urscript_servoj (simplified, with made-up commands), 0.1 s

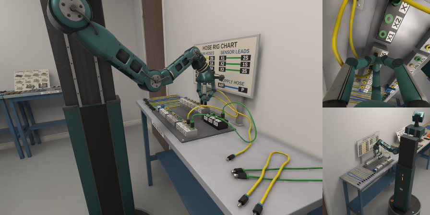R joints -107 42 75 -17 -79 -155, -54 556 996, -2 3 -100, -18 -98 -3, 0, tips 0 -10 151, 3 2 148, -8 5 150. Torso joints 729. Base. Camera 676 62 1230, -91 30 -30, 33 94 -6
servoj([-1.8592, 0.7360, 1.3153, -0.2921, -1.3864, -2.7123])
rq_move(255)
set_thumb([0.000, -0.010, 0.151])
set_index([0.003, 0.002, 0.148])
set_middle([-0.008, 0.005, 0.150])
set_torso([0.729])
set_base([0.000, 0.000, 0.0000])

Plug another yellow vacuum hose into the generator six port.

servoj([-1.8622, 0.7539, 1.2929, -0.2944, -1.3993, -2.7134])
rq_move(249)
set_thumb([0.000, 0.006, 0.142])
set_index([-0.011, -0.006, 0.138])
set_middle([0.011, -0.006, 0.137])
set_base([0.000, 0.000, -0.0002])
